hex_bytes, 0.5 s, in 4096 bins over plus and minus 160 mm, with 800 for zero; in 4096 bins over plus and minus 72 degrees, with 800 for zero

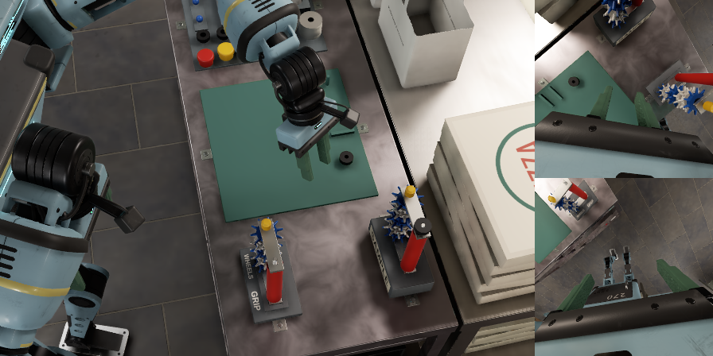R -232 930 461, 0 100 0, -21 0 -98, 110. L 92 1180 740, 19 95 -24, -65 -6 -76, 40. Base. Camera 1334, 0 86 52, 100 0 0

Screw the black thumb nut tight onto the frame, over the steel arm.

8008008008008008000006A5384B158846C364CA2E800800800
